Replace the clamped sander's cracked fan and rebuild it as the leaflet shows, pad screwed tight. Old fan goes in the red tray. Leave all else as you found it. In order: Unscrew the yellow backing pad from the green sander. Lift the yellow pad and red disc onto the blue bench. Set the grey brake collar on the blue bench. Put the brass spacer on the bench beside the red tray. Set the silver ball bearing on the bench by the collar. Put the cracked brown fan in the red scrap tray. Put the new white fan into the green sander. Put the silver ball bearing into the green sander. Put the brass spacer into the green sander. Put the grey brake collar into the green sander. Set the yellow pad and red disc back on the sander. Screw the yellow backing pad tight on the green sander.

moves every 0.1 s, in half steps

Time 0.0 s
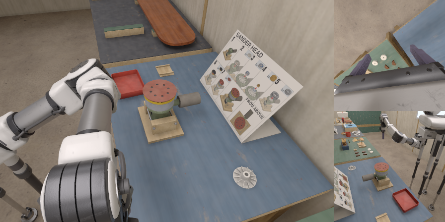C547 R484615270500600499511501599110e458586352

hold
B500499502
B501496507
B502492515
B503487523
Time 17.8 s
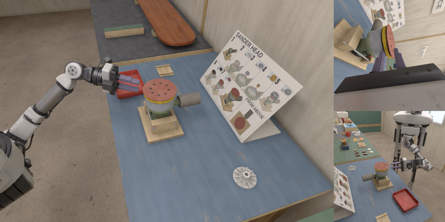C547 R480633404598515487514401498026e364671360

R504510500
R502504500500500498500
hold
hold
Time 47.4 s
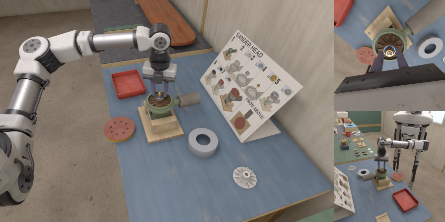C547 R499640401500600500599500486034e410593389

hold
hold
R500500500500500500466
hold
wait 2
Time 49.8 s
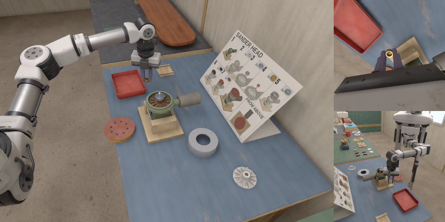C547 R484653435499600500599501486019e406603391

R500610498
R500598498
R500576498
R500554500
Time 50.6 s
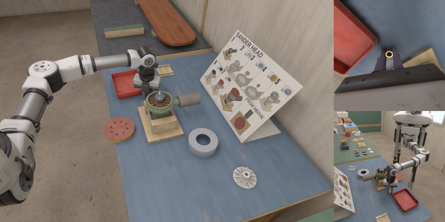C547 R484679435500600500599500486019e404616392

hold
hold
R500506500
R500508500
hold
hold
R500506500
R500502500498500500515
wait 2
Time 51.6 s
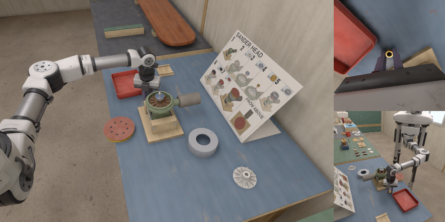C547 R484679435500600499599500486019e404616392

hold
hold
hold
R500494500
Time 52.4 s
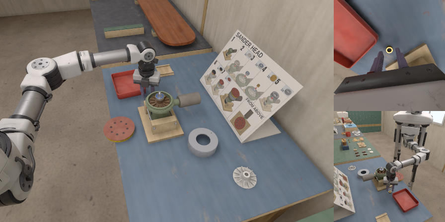C547 R484671435500600500599500486034e404612392

R500394502
R500388500
R502386498
R503388494
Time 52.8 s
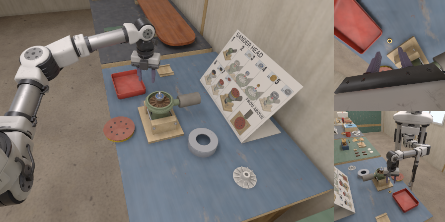C547 R484648435500600500599500486047e406600390

R513400474
R522416453
R533446425
R541472408
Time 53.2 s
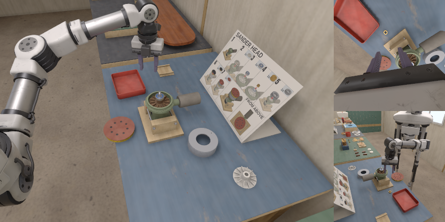C547 R488630425500600500599500486047e408591388

R546492400500500500500e508492497
R546500402e512496499
R538514415e512502501
R526526436
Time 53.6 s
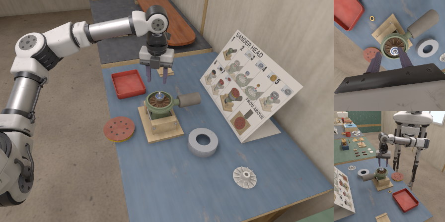C547 R497630405500600500599500486047e410589387

R514546466
R506560487
R502556498
R500542500
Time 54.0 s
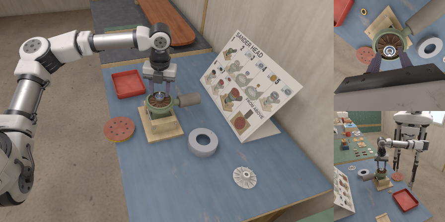C547 R499640401500600500599500486047e410594389

R500520500
R500508500
hold
R498500500500500500460
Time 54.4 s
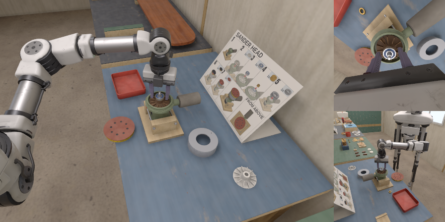C547 R499643401500600500599500486047e410595389

R498500500500500500460
R500500500500500500460
hold
R500500500500500500460
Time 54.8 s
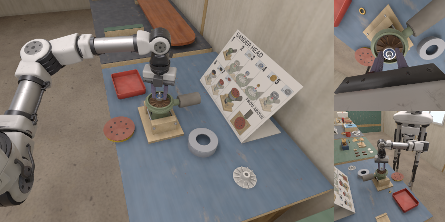C547 R499643401500600500599500486032e410595389

hold
hold
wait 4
R500480500
R500460500
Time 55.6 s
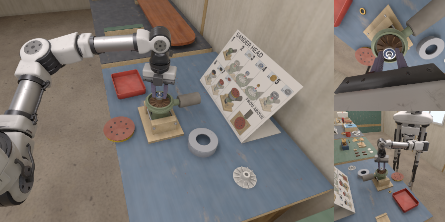C547 R499641401500600500599500486032e410594389

R501442496
R504438487
R516454468
R528476446
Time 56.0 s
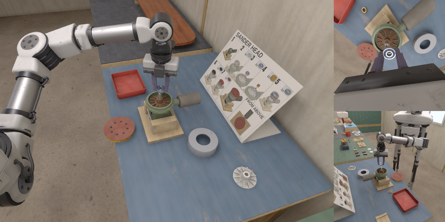C547 R501630396500600500599500486032e412589387

R539494425
R543504412
R547514406
R545526410
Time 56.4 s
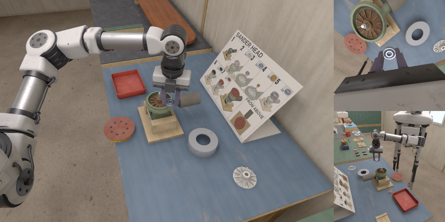C547 R510632378500600500599500486032e420586386

R537552427e541518503
R528576446e532536510
R514594470
R504602487
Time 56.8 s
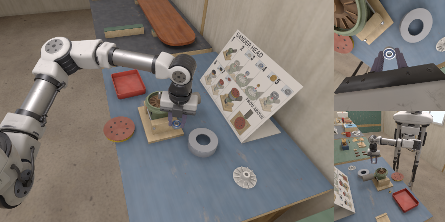C547 R515648368499600500599501486032e427592387

R500606498
R500606500
R500596498
R500584500
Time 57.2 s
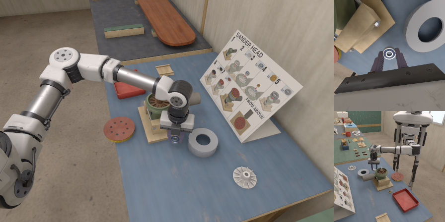C547 R515669368499600500599501486032e427602390

R500562500
R500544500
R500528500
R500522500
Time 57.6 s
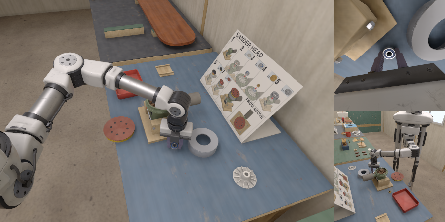C547 R515678368500600500599500486032e428607390

R500512500
hold
hold
hold
R500502500500500500515
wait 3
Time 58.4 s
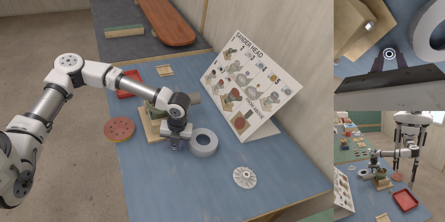C547 R515679368500600500599500486035e428607390

hold
hold
R500496500
R500478500
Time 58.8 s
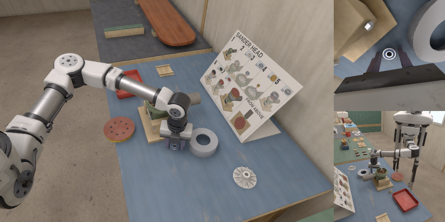C547 R515679368500600500599500486047e428607390

R500454500
R500424500
R500404500500500500488
R500390500
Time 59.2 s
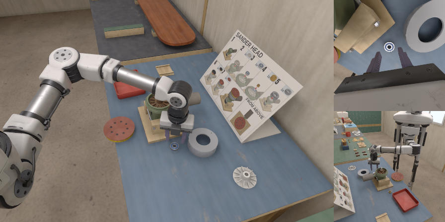C547 R515665368500600500599500486047e427600389

R500386502e497454488
R499384504
R495388511
R486400532
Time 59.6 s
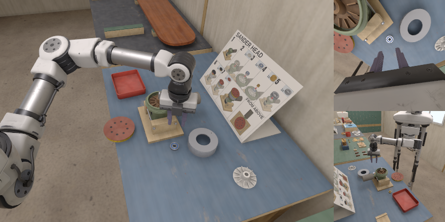C547 R515641369500600500599500486035e426590386

R473420556
R460452580
R454478596
R450496601
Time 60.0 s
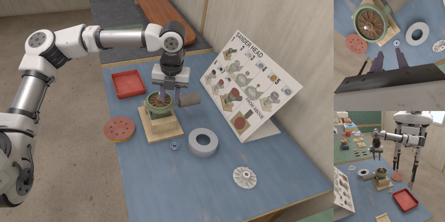C547 R507629384500600500599500486035e418586386

R453504594
R465522573
R478542547
R489562524
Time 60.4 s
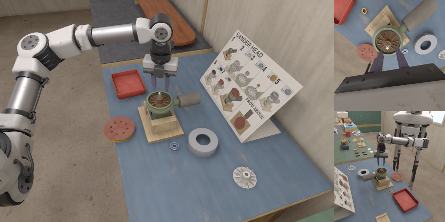C547 R500633400500600499599500486035e411590388

R495568507
R498560500e495534511
R500542500
R500522500
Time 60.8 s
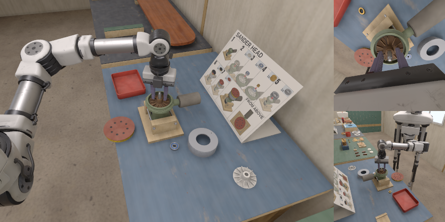C547 R499645401500600500599500486035e410596390

hold
hold
R502500500500500500465
hold
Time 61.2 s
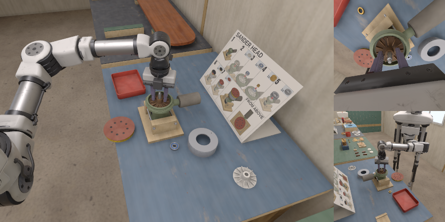C547 R499646401500600500599500486035e410597390

hold
hold
hold
hold
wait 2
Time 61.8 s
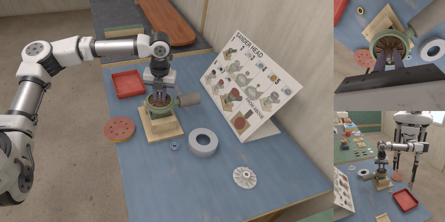C547 R499646401500600500599500486022e410597390

R500480500
R500458500
R500436500
R498426500
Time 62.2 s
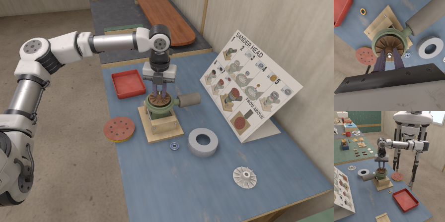C547 R499639401500600500599500486022e410593389

R493428509
R482442520
R467468542
R451490561
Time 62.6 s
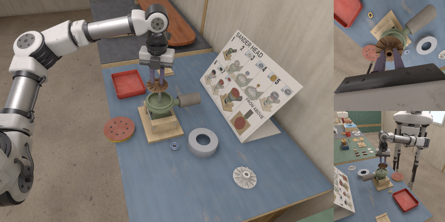C547 R496627405500600500599500486022e409588387

R441504576
R436506583
R434506585
R434508585
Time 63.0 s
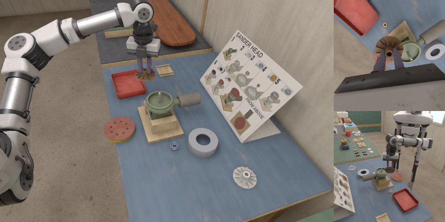C547 R483628422500600499599500486022e402590387

R434516583
R435526581
R441544574
R446562567
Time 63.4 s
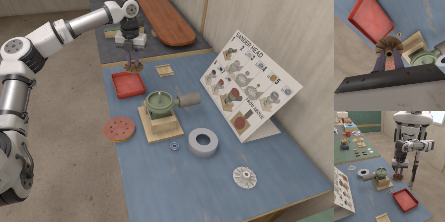C547 R469633439500600499599500486022e397594388

R457578556
R464586547
R470588536
R476582531
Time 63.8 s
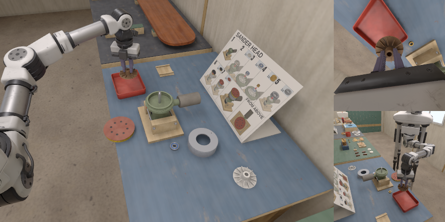C547 R461650449500600500599500486022e394603389

R481564525
R488544516
R493524509
R496508502
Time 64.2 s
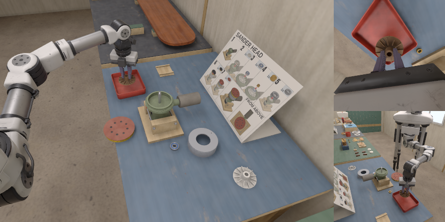C547 R458661453500600500599500486022e393608390

hold
hold
hold
R500518498
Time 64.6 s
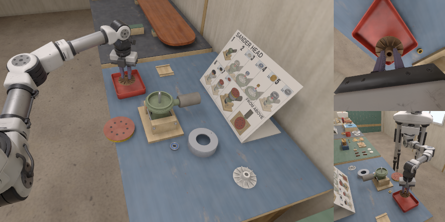C547 R458661453500600500599500486022e393608390

R500538496
R500554498e494536503
R500554500e496536502
R500546498e498528502
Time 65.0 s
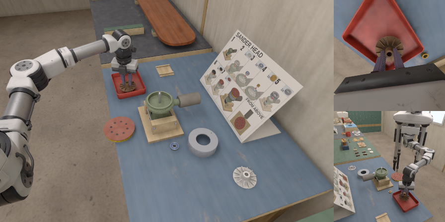C547 R458672452500600500599500486022e392614390

R500532498500500500513e498514500
R500516500
hold
hold
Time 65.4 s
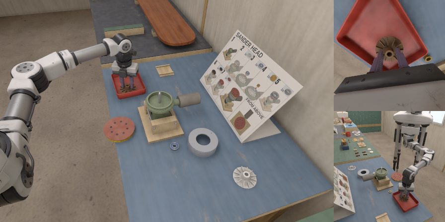C547 R458675452500600500599500486035e392616390

hold
hold
R500478500
R500454500
R500424500
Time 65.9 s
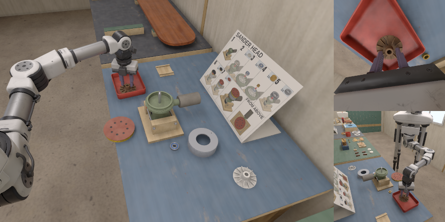C547 R458670452500600500599500486035e392613390

R500408500
R502392500
R502388500
R504386498
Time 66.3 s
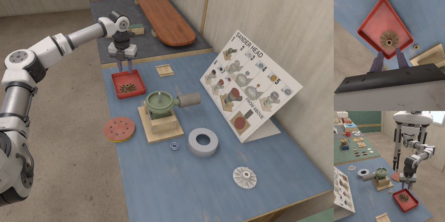C547 R458649452500600500599500486035e394603389

R511392489
R531414470
R552440451
R570470435
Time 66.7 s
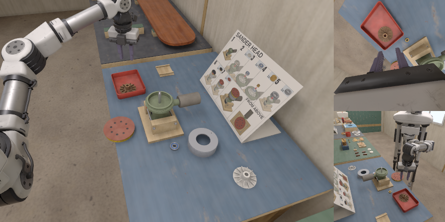C547 R464631446500600500599500486035e399593388

R579490424
R581500419
R583500419500500500500
R583500421
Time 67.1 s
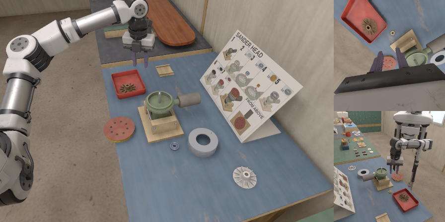C547 R481629430500600500599500486035e403591388

R585502419
R583502419e549500502
R583500421
R583500421
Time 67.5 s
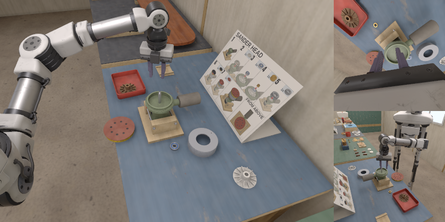C547 R498629413500600500599500486035e414590388

R583500419
R583500419
R583500421
R583500421
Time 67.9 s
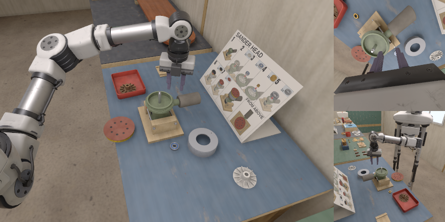C547 R516629396500600500599500486035e428589386

R583500419
R583500419
R583500421
R585500421
